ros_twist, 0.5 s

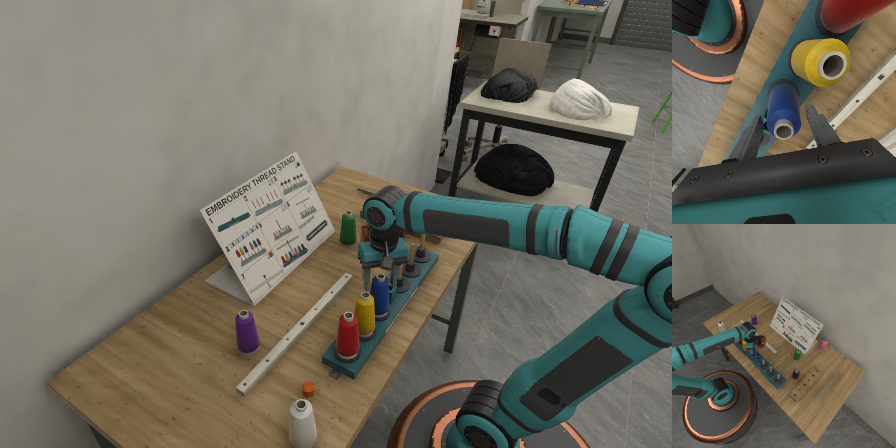R 398 -64 130, 0 0 -100, 78 63 0, 59. Base. Camera 127 733 883, 37 -74 -57, -89 -45 1

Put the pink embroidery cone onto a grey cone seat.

twist: {linear: {x: 0.064, y: -0.069, z: 0.104}, angular: {x: 0.00, y: 0.00, z: 0.00}}
gripper: {position: 0.059}
cmd_vel: {linear: {x: 0.000, y: 0.000}, angular: {z: 0.000}}
